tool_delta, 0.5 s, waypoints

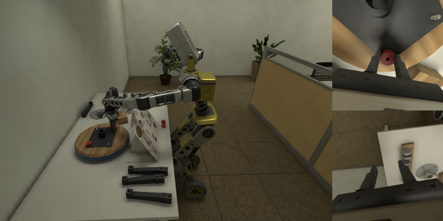R -17 567 1774, -20 98 0, 16 3 -99, 52. L -372 755 1056, 0 100 0, -61 0 79, 35. Base. Camera 839, 0 51 86, 100 -1 0

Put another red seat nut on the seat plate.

R500500500 L501499501500500587495 B500500500
